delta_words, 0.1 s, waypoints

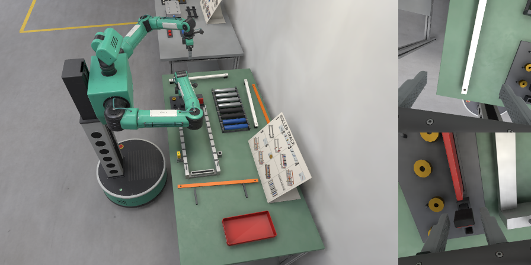R -78 1279 1251, 0 100 0, 15 0 -99, 46. L -38 1105 1549, 0 100 0, 18 0 -98, 110. Base. Camera 1350, 2 80 61, 100 -3 0

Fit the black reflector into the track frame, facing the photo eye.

R left 1 down 7 tipaway 0 L away 1 tipaway 0
